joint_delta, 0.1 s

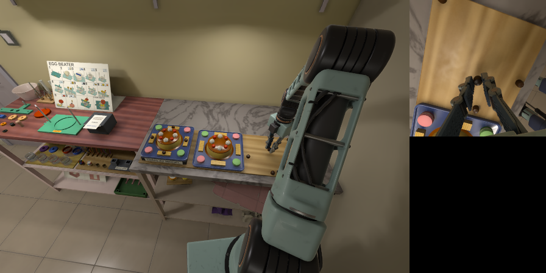R joints 30 40 1 97 -1 43 41, 484 -251 71, 0 0 -100, -94 -35 0, 19. Torso joints 378. Base. Camera 0 127 695, 69 -7 -72, -10 -99 0

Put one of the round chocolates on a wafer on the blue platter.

R443482498521504498553499 B500500500
